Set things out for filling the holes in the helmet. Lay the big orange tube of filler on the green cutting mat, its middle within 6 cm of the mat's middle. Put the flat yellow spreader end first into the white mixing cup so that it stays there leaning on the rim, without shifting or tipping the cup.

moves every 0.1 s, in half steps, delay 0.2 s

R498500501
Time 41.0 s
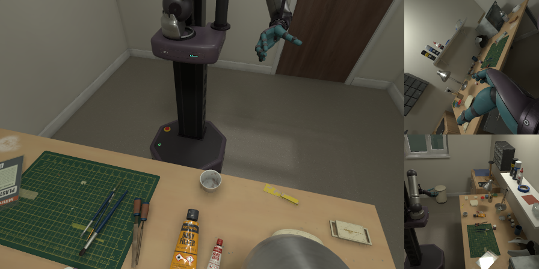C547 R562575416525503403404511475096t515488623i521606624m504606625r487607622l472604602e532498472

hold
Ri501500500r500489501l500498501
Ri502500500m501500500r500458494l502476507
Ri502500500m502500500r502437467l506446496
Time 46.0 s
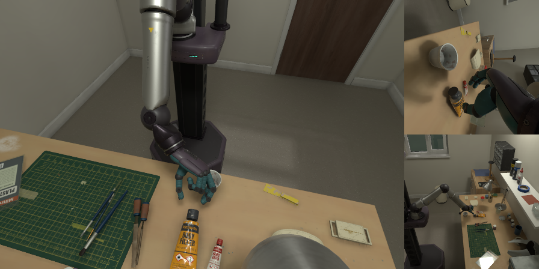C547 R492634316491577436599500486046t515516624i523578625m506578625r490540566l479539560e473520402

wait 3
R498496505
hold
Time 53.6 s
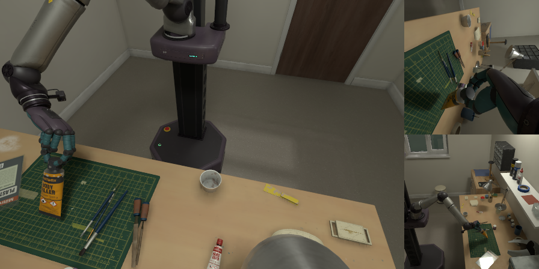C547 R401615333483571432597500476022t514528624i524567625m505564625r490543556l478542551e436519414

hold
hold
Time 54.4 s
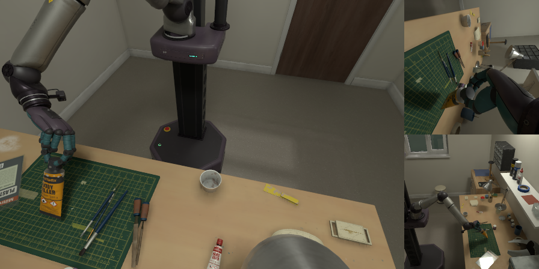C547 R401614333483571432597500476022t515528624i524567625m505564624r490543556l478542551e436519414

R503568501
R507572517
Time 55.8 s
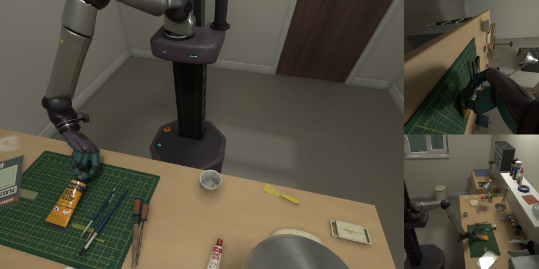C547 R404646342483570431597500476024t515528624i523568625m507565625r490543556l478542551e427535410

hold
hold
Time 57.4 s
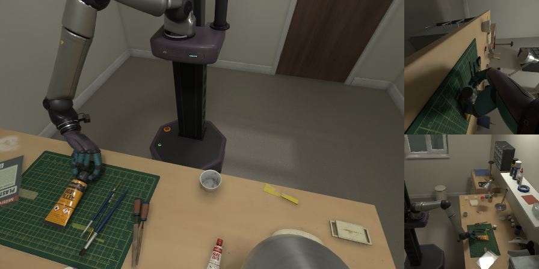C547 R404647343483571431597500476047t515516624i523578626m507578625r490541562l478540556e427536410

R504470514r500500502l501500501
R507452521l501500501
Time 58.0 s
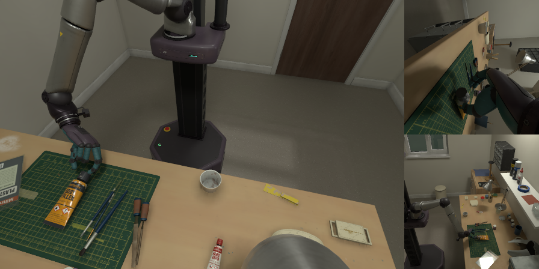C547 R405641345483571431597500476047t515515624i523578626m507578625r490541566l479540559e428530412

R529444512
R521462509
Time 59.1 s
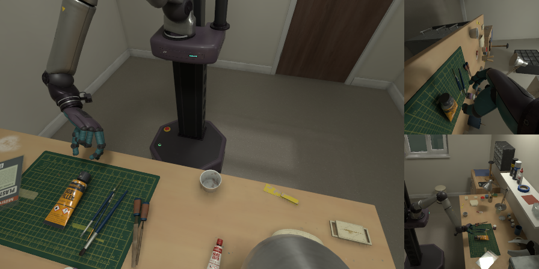C547 R410628349483571431597500476050t515512625i523583626m506571623r490540566l478540560e434517416

Ri495510497m501493473
hold
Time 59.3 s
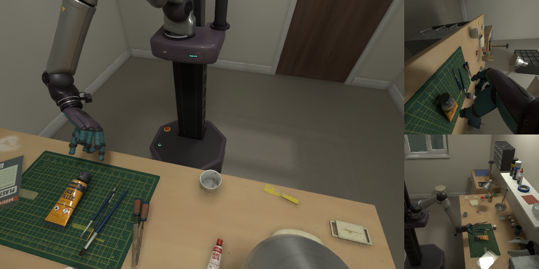C547 R410628349483571431597500476057t515501625i520596627m505551603r490540566l478540560e434517416

Ri499502499m500499494
hold
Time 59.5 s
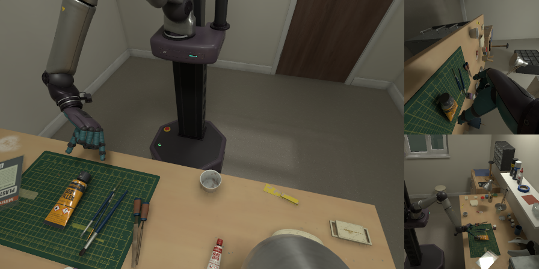C547 R410628349483571431597500476071t515489623i516605624m506544579r490540566l478540560e434517416

R514498498497504499500t500504501i500496501
R539496494495512493500i500493502
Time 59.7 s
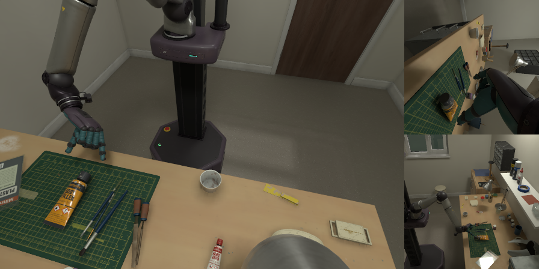C547 R410628349483571431597500476072t515488623i515605624m506544576r490540566l478540560e434517416

R570492490492520486500t500514501i500484499
R595490488490528481500t500514498i500485496
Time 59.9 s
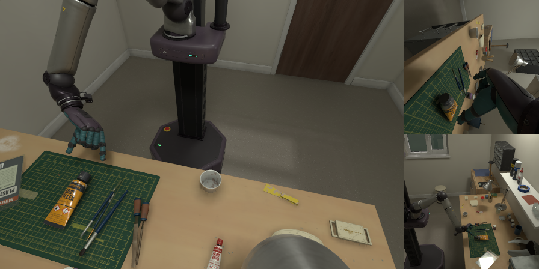C547 R411628348483571431597499475068t515490624i515603624m506544575r490540566l478540560e434517416

R618488487488534477500t500512496i500488491
R638488483486538471500t500509490i501488484
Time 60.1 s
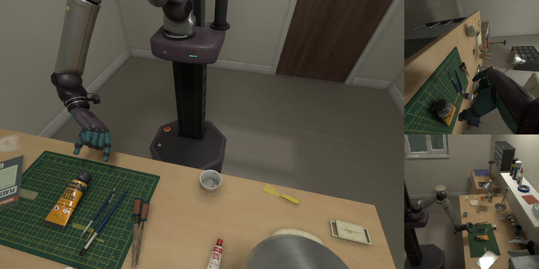C547 R417628347482570431595494469055t515498625i515592625m506544575r490540566l478540560e435516416

R651490482487540469500t500511484i501489487
R657492481488542466500t501511487i501490493
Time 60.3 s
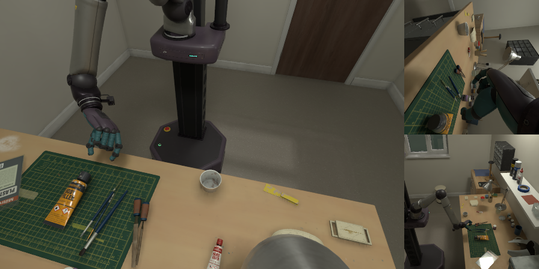C547 R424627346480569430592489463045t515505623i515586620m506544575r490540566l478540560e438514416

R659494481490542465500t501512492i501492499
R659496481491540463500t501509498i501495500
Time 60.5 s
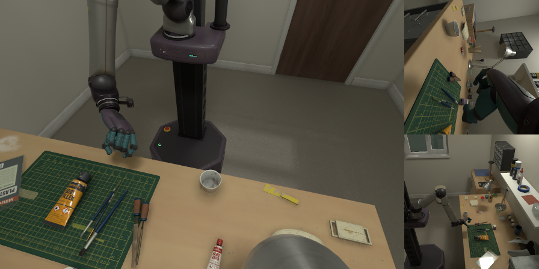C547 R439626344478568430584477451031t516514611i516576608m506544575r490540566l478540560e440512416

R657500481495540463500t500502498i501495498m500500499l500500499
R656500480497540462500t500500499i500499499l500499500
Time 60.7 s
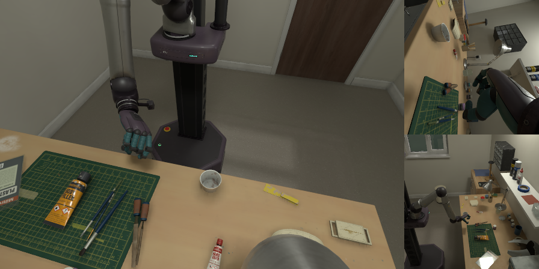C547 R452625342477568430575467443022t517520607i517571608m506544575r490540566l478540560e444512414

R656500480500540463500t500500499
R658502479503540462500t500502501
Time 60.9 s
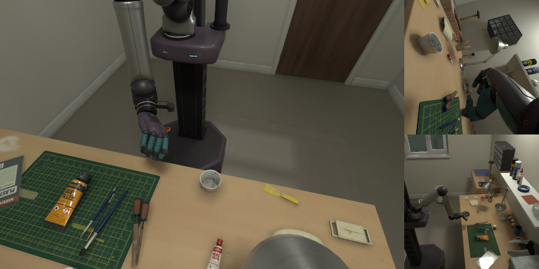C547 R464625340476570432565459436019t517522606i517568607m506544574r490540566l478539559e449513411

R658500479506538463500t500502500i500497500l501500500
R658500479510538463500t500507499i501493498m500500497r500501498l501501498
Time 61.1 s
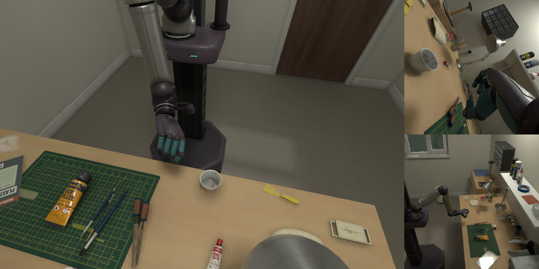C547 R477626338477572435553453429019t517523606i517569607m506544574r490540566l478539560e455514408

R656498478513538464500t501501500i500501501m500500501r500501500l501500500e583520480
R657498477518538464500r500500501e582522483
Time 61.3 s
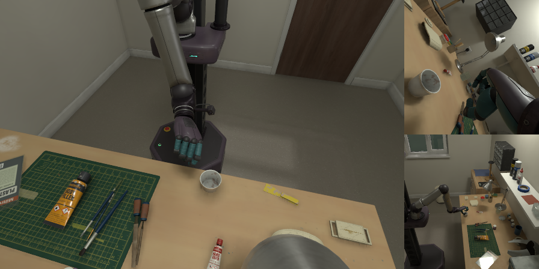C547 R490626336478576438540449423016t517524606i517567607m506544574r490540566l479539560e462516406

R657498477520538465500t500498501i499504501m500500502l500500501e581524485
R657498477523538467500e583528487
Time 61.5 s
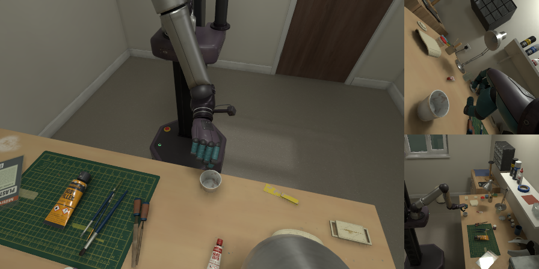C547 R503626334479580444526449418013t517526606i517566607m506543573r490540565l479539559e470517404

R657498477525540468500e581536487
R657498477528540469500e581544487
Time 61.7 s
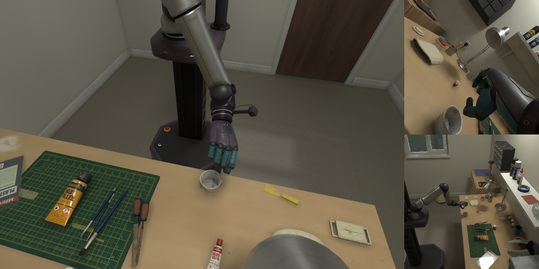C547 R516626332481585450512452413016t517525607i517569608m506544574r490540566l479539560e476519403

R657502477532542469500e582562483
R655510476535544470500
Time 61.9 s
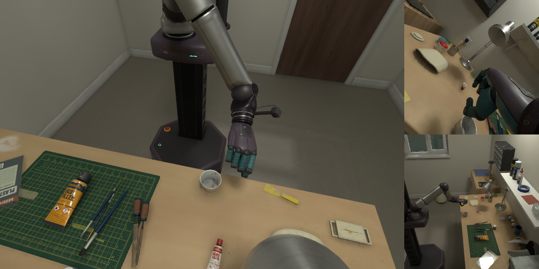C547 R528627330484590458499458409016t517525607i517569608m506544574r490540566l479539560e482522401

R645528478536546472500
R629552480535544474500
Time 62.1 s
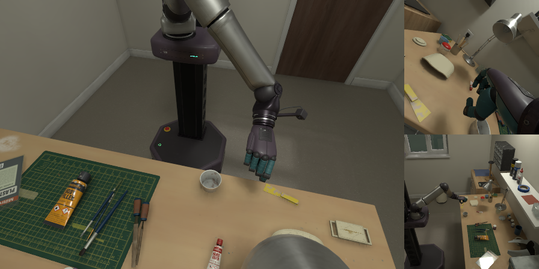C547 R541627328487594468484466407016t517525607i517569608m506544574r490540566l479539560e489526400

R604570484532540478500
R577578487527534482500
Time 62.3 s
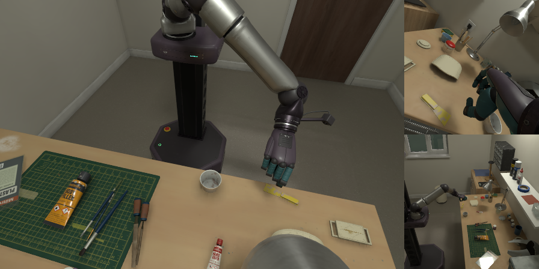C547 R554629327491597479470478407016t517525607i517569608m506544574r490540566l479539560e496533399

R553570491521528487500
R533554495516520491500
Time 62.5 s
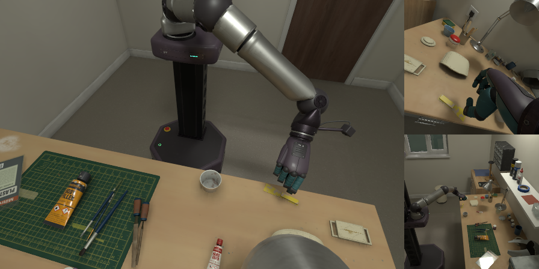C547 R561634326494599487461486409016t517525607i517569608m506544574r490540566l479539560e504544398

R518536497508514494500
R508522499506508498500
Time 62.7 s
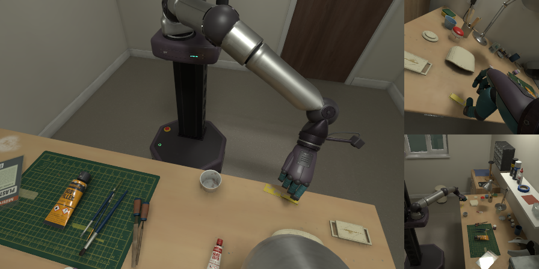C547 R567642325498600496452495413016t517525607i517569608m506544574r490540566l479539560e510553398

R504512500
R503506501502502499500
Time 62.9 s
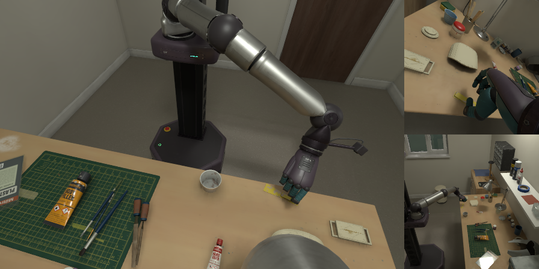C547 R568645325499600498449498414016t517525607i517569608m506544574r490540566l479539560e513559399

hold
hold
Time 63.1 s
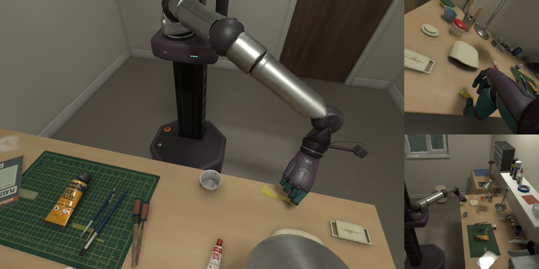C547 R569646325499600500448499415016t517525607i517569608m506544574r490540566l479539560e515561400

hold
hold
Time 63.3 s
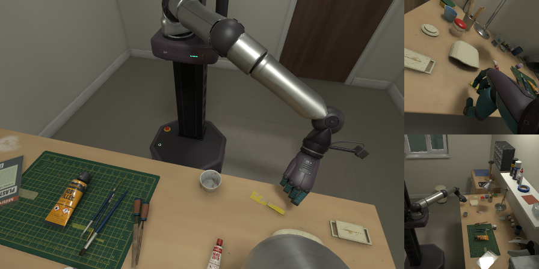C547 R569646325500600500447500415016t517525607i517569608m506544574r490540566l479539560e515562400

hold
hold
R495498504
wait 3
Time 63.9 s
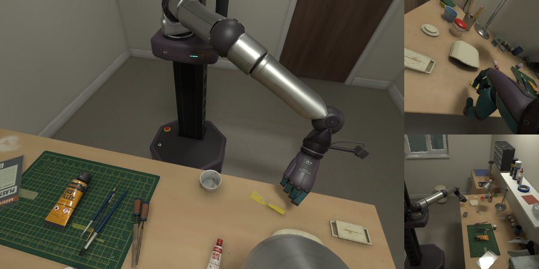C547 R569646325500600500447500415016t517525607i517569608m506544574r490540566l479539560e515562400

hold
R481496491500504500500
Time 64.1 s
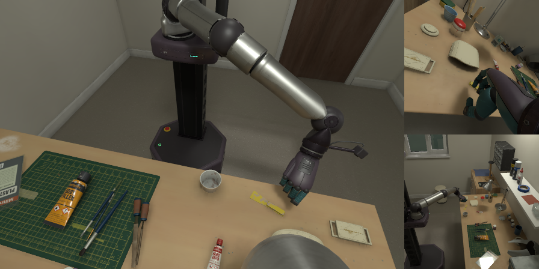C547 R569646325500600500447500415016t517525607i517569608m506544574r490540566l479539560e515562400

R463496479500508500500
R446498469500512500500
R441498464499512498500
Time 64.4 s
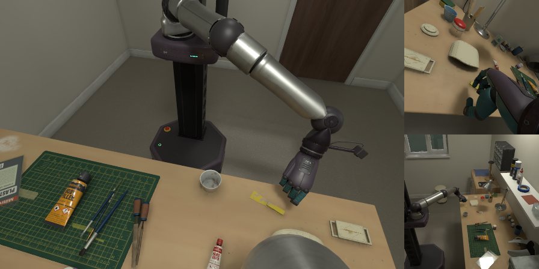C547 R569646325500600500447500415016t517525607i517569608m506544574r490540566l479539560e515562400

R448498470499512498500
R463498479
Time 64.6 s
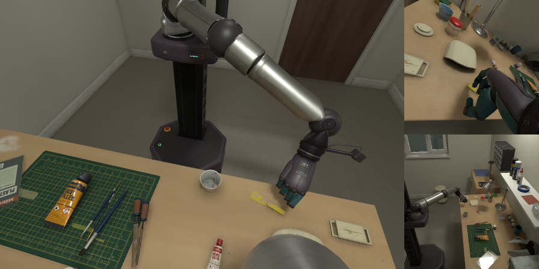C547 R565646322500600500445500417016t517525607i517569608m506544574r490540566l479539560e513562399

R475498487500506500500
R484498494
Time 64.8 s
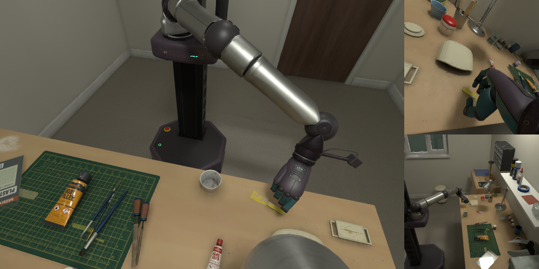C547 R561646319500600500442500418016t517525607i517569608m506544574r490540566l479539560e511562398

R490498498
R494498500
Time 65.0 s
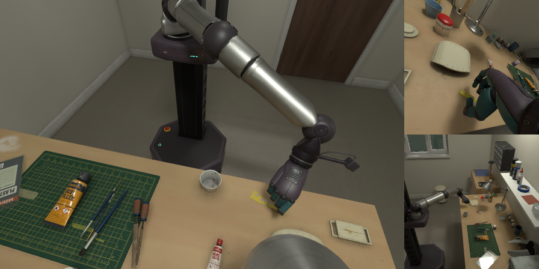C547 R558646317500600500440500420016t517525607i517569608m506544574r490540566l479539560e510563398

hold
R496496502
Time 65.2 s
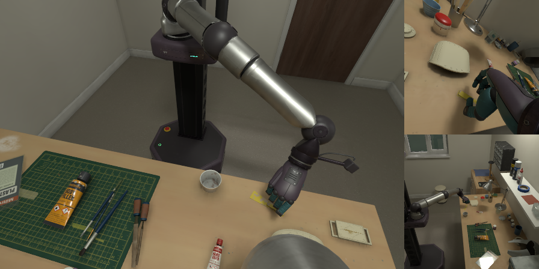C547 R557646317500600500440500420016t517525607i517569608m506544574r490540566l479539560e510563398

hold
hold
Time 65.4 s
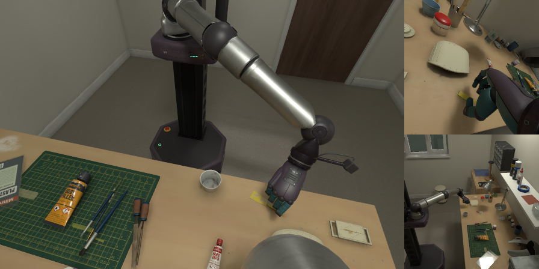C547 R557646317500600500440500420016t517525607i517569608m506544574r490540566l479539560e510563398

R499498503
R499500503
R499514503500502500500
R499530503
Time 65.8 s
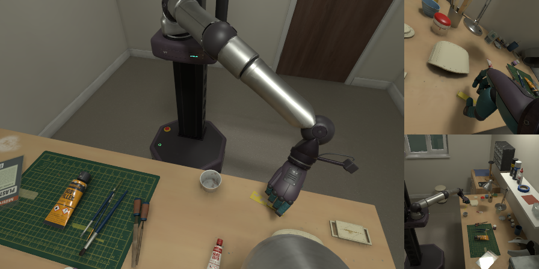C547 R557646317500600500440500420016t517525607i517569608m506544574r490540566l479539560e510563398

R499544503
R498548501500502500500
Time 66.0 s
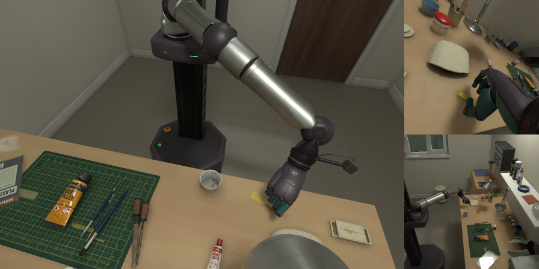C547 R557646317500600500439500420016t517525607i517569608m506544574r490540566l479539560e510564398

R496544502
R497536503
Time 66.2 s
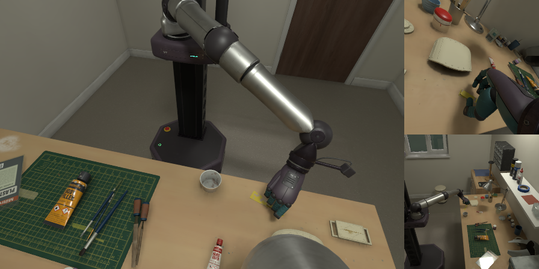C547 R557651317500600500439500421016t517525607i517569608m506544574r490540566l479539560e511567398

R499528503
R499522503
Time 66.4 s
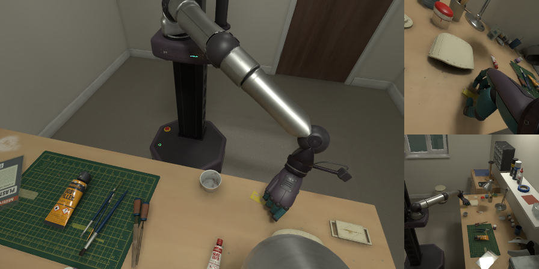C547 R556655316500600500438500421016t517525607i517569608m506544574r490540566l479539560e513570399

hold
hold
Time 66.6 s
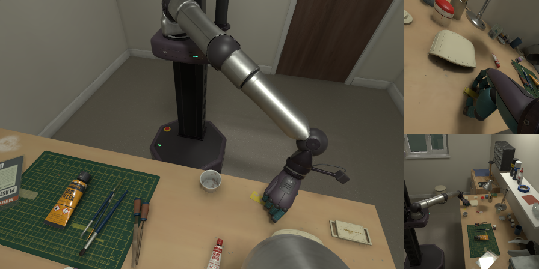C547 R557657316500600500438500421016t517525607i517569608m506544574r490540566l479539560e514573400

hold
Rt501505500i501496501
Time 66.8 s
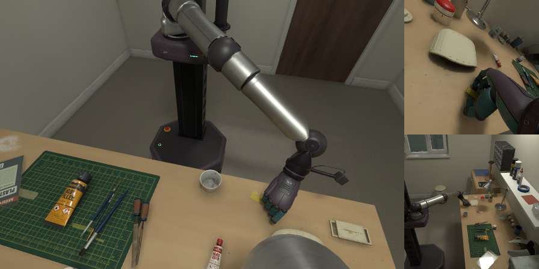C547 R557658316500600500438500421016t517525607i517569607m506544574r490540566l479539560e514574400

hold
Ri500495501
Rt500502500i500495500
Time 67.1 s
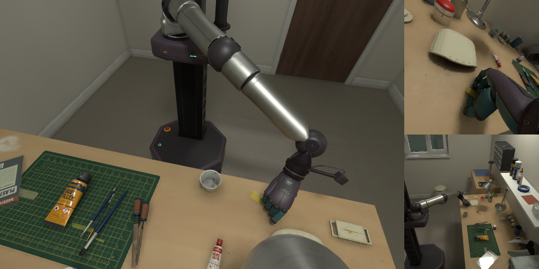C547 R557658316500600500438500421015t517526607i517568607m506543574r490540566l479539560e514574400

Ri500495500
Ri500498500
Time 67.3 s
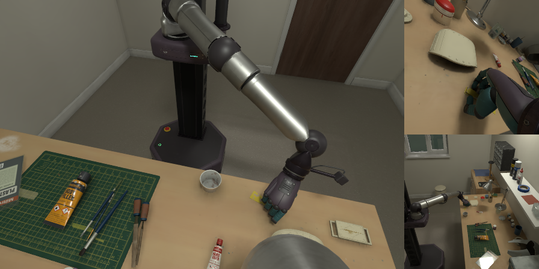C547 R556658316500600500438500421010t518529607i518565608m506543574r490540566l479539560e514574400

Rt499500499i500498499r500500499
Rt500502498i501496498m500500497r500500497l500500498
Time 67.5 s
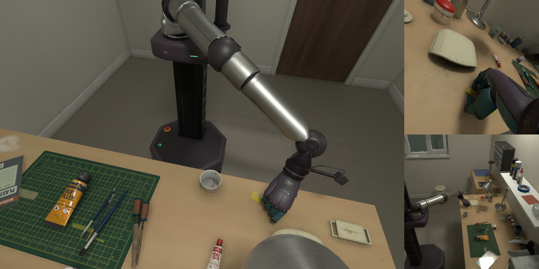C547 R556658316500600500438500421008t518530607i518563608m506543574r490540566l479539560e514574400

Rt500504498i501495498
Rm500500497r500500497l501500497
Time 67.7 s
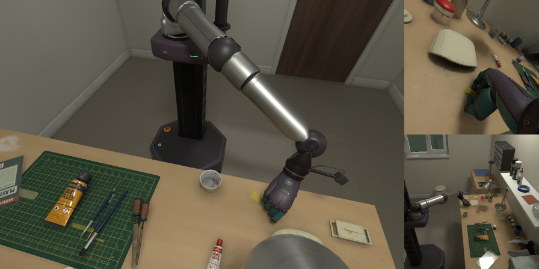C547 R556658316500600500438500421008t517529606i518563607m506543574r490540566l479539560e514574400

Rt501506498i501493498m500500497r500500497
Rm500500497r500500497l501501497
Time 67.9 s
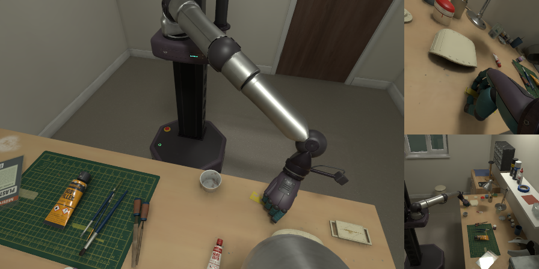C547 R557658316500600500438500421008t518530606i518563607m506543571r490540564l479539558e514574400

Rm500500497r500500497
hold
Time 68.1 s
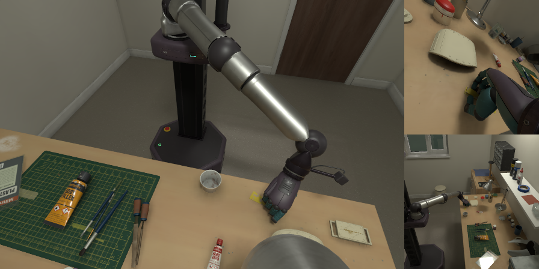C547 R557658316500600500438500421008t518530607i518563608m506543570r490540562l479539556e514574400

Rm500500497r500501497l500500498
R500498504
R498488505t500506497m500500497l500500498
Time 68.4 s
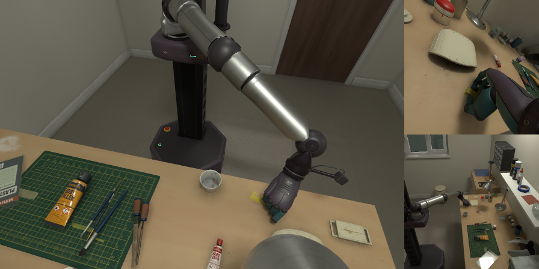C547 R556658316500600500438500421008t518530607i518563608m506543568r490540560l479540554e514574400

R498476505
R493464505m500501498r500501498l500501499
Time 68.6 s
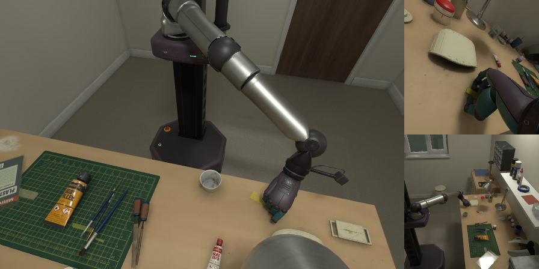C547 R557658316500600500438500421008t518530607i518563608m506543566r490541558l479540553e514574400

R486448504496504495500
R473432503487508490500
